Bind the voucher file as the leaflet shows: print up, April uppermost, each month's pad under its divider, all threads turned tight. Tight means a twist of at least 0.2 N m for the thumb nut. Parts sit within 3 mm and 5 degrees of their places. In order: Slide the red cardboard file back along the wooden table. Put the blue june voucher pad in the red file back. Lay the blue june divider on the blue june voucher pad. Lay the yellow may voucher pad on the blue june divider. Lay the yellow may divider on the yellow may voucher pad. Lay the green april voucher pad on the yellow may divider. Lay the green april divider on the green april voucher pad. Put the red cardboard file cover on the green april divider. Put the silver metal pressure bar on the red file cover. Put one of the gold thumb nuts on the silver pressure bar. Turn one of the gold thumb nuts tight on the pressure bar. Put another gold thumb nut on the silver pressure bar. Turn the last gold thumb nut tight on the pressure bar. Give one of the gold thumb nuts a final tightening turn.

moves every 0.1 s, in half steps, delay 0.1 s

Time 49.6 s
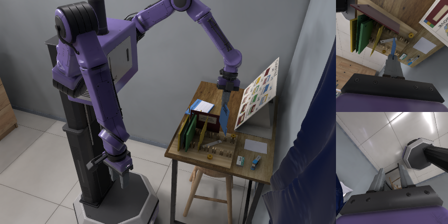C538 R465698411500600500423500564040e445563431 L571693519491596472600508496001e520583560

L451440558439434529500
L454458562439434529500
L455470564438436531500
L456476565439436529500e452546685
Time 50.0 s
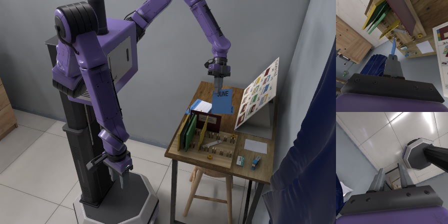C538 R464698410500600500423500564040e445563431 L563681530495577436591530529001e516577589

L458488566439436529500
L458502566442436528500
L461522565441436530500
L459540564439438529500e433614627
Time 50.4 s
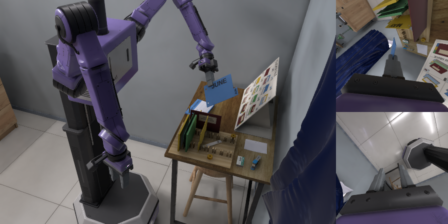C538 R465698411500600500423500564040e445563431 L557679542513552416570555545001e507586620

L459552564439438529500e448602590
L462560568440436527500e467586557
L466572573442434528500e484590539
L468590578443434526500e488608535
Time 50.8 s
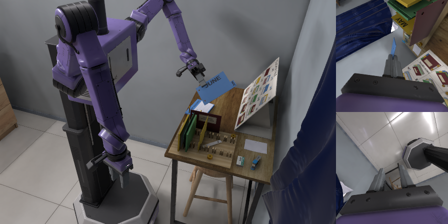C538 R464697411500600500423500564040e445563431 L551686551534529411547577543001e498603637

L467610584445434527500e473638538
L467624589445434527500
L467630589446436526500
L466628582448440525500
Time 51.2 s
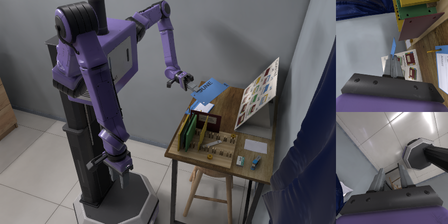C538 R465698411500600500423500564040e445563431 L546704566565508425517595525001e494623643

L467616566457450520500
L473602551467460516500
L482580534478474511500
L491562518
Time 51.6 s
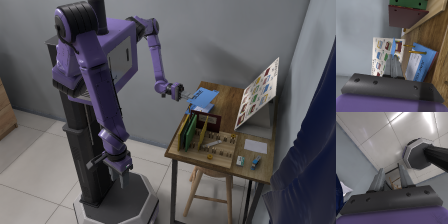C538 R464697411500600500423500564040e445563431 L541721576582500442503600506001e480647645

L496538507
hold
hold
hold
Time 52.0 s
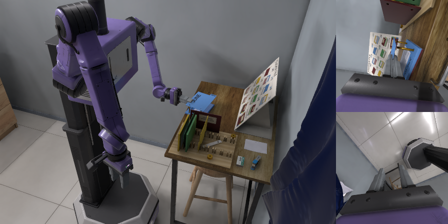C538 R465698411500600500423500564040e445563431 L540729578585500447500600500001e475655642

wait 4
L501502498498500499500
L501504498
L501508498
L501512498
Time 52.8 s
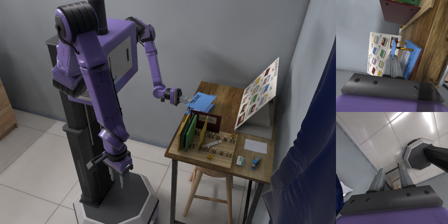C538 R464698411500600500423500564040e445563431 L540729578585500447500600500001e474656642

L501514498
L500514500
L500514500
L500514500
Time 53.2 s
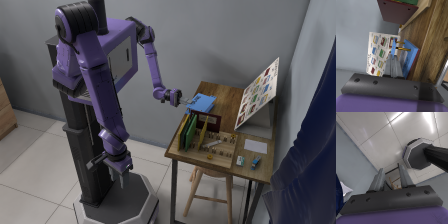C538 R465698411500600500423500564040e445563431 L540731577585499447501600500001e474658641

L500514500
L500512500
L500514500
L498514499
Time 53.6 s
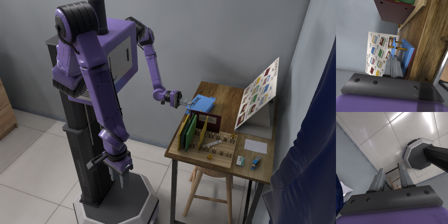C538 R465698411500600500423500564040e445563431 L540734578585499447501600500001e473660640

L498514499
L500514500
L500514500
L500512500
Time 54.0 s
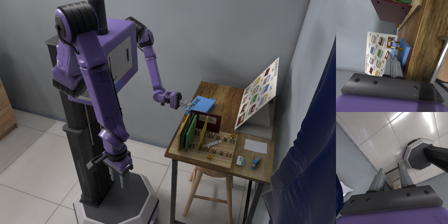C538 R465698411500600500423500564040e445563431 L540736577585499447501600500001e472662639

hold
hold
hold
hold
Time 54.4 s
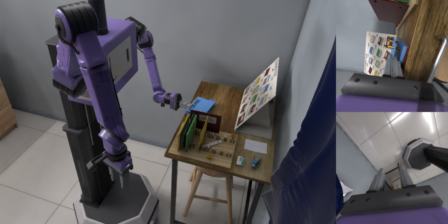C538 R465698411500600500423500564040e445563431 L540737577585499447501600500001e472663639

L500500500500500500510
L500500500500500500509
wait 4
L496500507
L491500522
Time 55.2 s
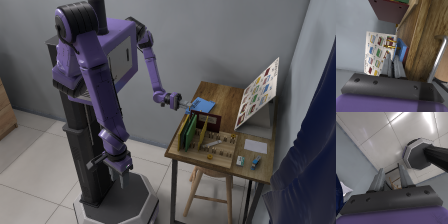C538 R464698411500600500423500564040e445563431 L540738577585499447501600500009e472663639

L478496538
L464490551
L459476551
L467456537
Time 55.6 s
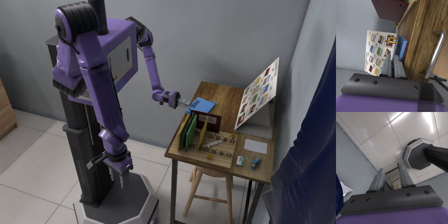C538 R465698411500600500423500564040e445563431 L538737582585500447500600500009e471661640

L480446521
L488448510
L494462503
L497478501
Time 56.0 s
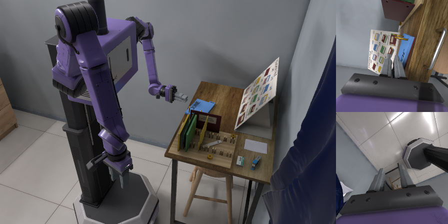C538 R464698411500600500423500564040e445563431 L533730587585500447500600500009e473652644

hold
hold
hold
hold
hold
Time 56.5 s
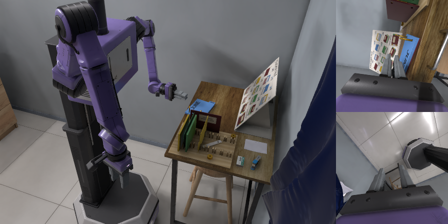C538 R465698411500600500423500564040e445563431 L533727587585499447500600500009e474649645

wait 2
Le481502501
Le462506503
Le443512501
Le435514499
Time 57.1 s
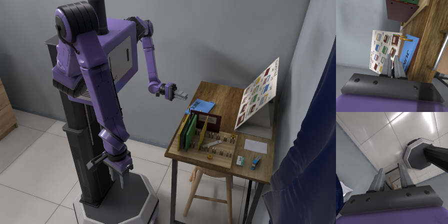C538 R465698411500600500423500564040e445563431 L533727587585499447500600500009e472650645

Le428516496
L499500502e425518492
Le422522486
Le420524480
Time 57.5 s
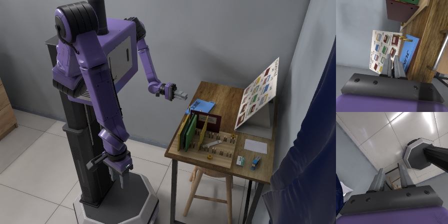C538 R465698411500600500423500564040e445563431 L533727587585499447500600500009e461653645

L503494499498504504503e434516483
L511480492494512506500e470496497
L521460482489524512500
L534438470481538519500
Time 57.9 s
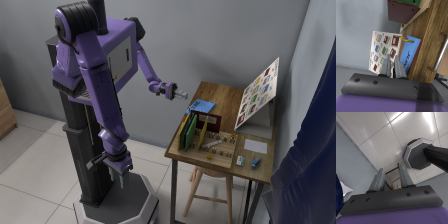C538 R464698411500600500423500564040e445563431 L534725587583500444498600498012e450655642

L545420458476550528500
L550404445474560536500
L546400430478566545500e618398517
L538402416485568553500e580422506
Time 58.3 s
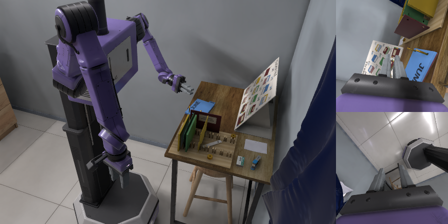C538 R465698411500600500423500564040e445563431 L541713581565504424481598489012e464642648

L527410410497566562500
L519418413508562566500
L515428415521556568500
L510440417532550567500
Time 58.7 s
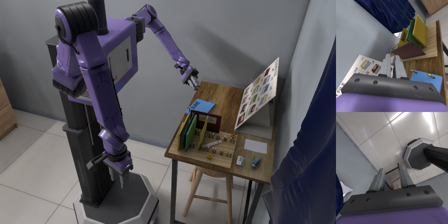C538 R464698411500600500423500564040e445563431 L545698567529518406447585500012e476631649

L504450416544542566500
L498460418555534563500
L494470418565524557500
L491478418572516552500
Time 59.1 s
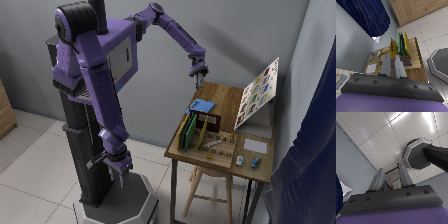C538 R465698411500600500423500564040e445563431 L545690553494544411425557533012e486628646

L488488419580508542500
L486498416586498534500
L481508408590490523500
L474518400590484509500
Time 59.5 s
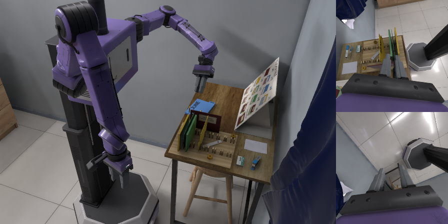C538 R465697411500600500423500564040e445563431 L543689539475574438418518554012e502628638

L467524401582480498500
L463530408569478489500
L460532418554478483500
L454536421543482482500e566418354
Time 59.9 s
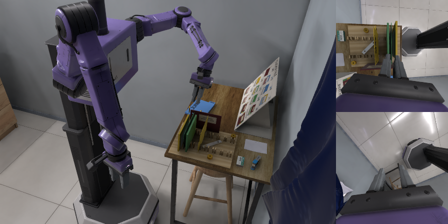C538 R465698410500600500423500564040e445563431 L538692525478593470413495550012e523623619

L447540424534484482500e542354318
L445544432528486481500e503304277
L452548445525484479500e460308255
L461552454521484477500e426350259
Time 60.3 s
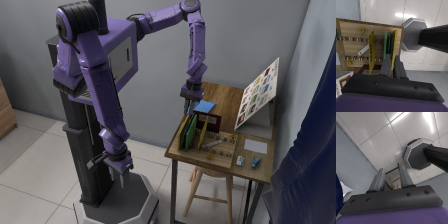C538 R465697411500600500423500564040e445563431 L528700511489599491409494540012e531605591

L470554463517486482500e418408291
L478552477509492487500e433458345
L490544488e455486401
hold
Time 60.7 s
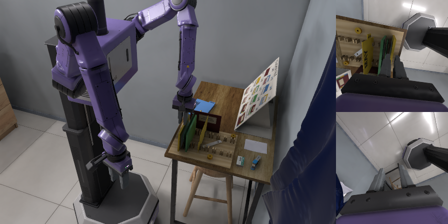C538 R464698410500600500423500564040e445563431 L523707505498600500406499534012e520586557

L498514499
hold
hold
hold
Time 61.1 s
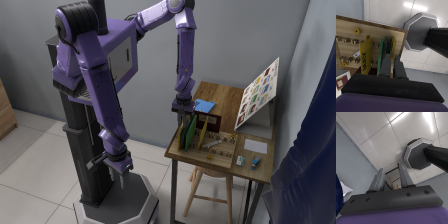C538 R465698411500600500423500564040e445563431 L523711505500600500406500533012e517585550

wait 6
L500502500
L500506500
L500510500
L500514500e495504484
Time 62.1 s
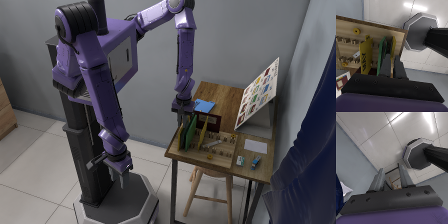C538 R464698411500600500423500564040e445563431 L523711504500600500406500533012e517586550

L500514500
L500516500
L500514500502500501500
L500516500
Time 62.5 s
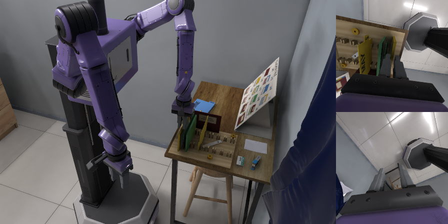C538 R464698411500600500423500564040e445563431 L523713504500600500406500533012e517586548

L499514502e494506481
L499516502e491504479
L500514500e492504480
L500514500e495506484
